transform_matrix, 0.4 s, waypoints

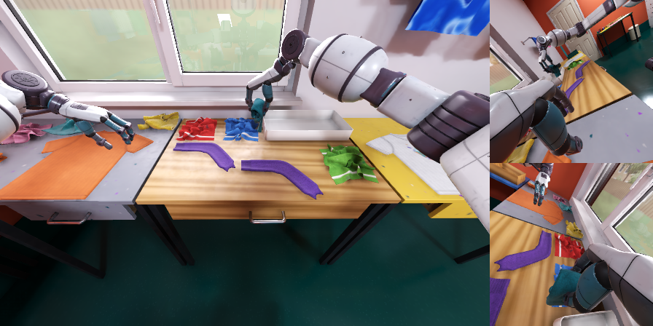R 927 -54 925, -1 1 -100, 44 90 0, 20, tips 21 34 153, 29 74 154, 6 75 154. L 775 481 869, 4 -24 -97, -15 96 -24, 60, tips 21 -18 154, 30 -98 155, 5 -98 155. Base. Head 0 42. Camera 265 0 1221, 74 0 -67, 0 -100 0
right matrix: -0.900 0.436 -0.009 0.927 0.436 0.900 0.009 -0.054 0.012 0.004 -1.000 0.925; gripper: 0.020; thumb: 0.021 0.034 0.153; index: 0.029 0.074 0.154; middle: 0.006 0.075 0.154
left matrix: -0.988 -0.148 0.038 0.775 -0.152 0.959 -0.240 0.481 -0.001 -0.243 -0.970 0.869; gripper: 0.060; thumb: 0.021 -0.018 0.154; index: 0.030 -0.098 0.155; middle: 0.005 -0.098 0.155
base: 0.000 0.000 0.000
head: 0.001 0.732

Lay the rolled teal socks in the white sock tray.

right matrix: -0.788 0.616 -0.009 1.040 0.616 0.788 0.011 -0.159 0.014 0.004 -1.000 0.905; gripper: 0.019; thumb: 0.021 0.035 0.153; index: 0.029 0.074 0.153
left matrix: -0.999 -0.039 0.006 0.858 -0.039 0.995 -0.090 0.390 -0.003 -0.090 -0.996 0.867
